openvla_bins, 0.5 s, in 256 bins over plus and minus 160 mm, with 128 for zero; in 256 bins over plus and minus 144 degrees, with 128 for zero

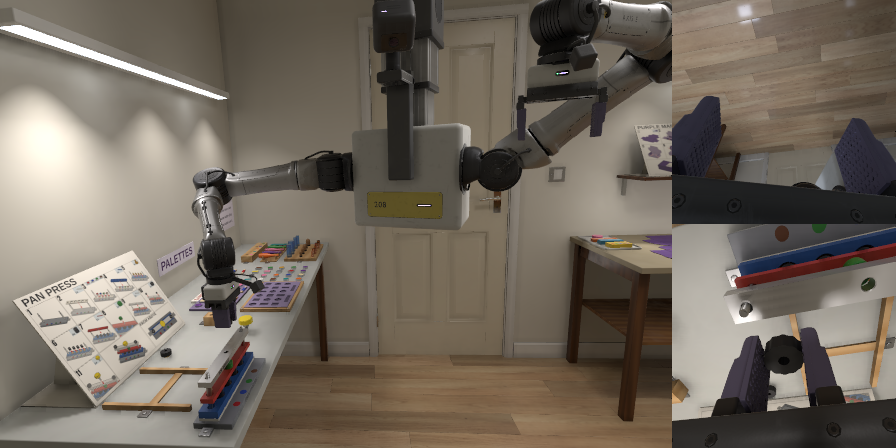R -278 241 940, 5 98 20, -11 20 -97, 29. L 364 -152 613, 5 98 19, -90 -4 44, 94. Base. Camera 1333, -5 -98 -19

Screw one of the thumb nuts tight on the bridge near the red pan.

130 123 64 127 111 125 57 128 128 128 128 128 128 255 128 128 128
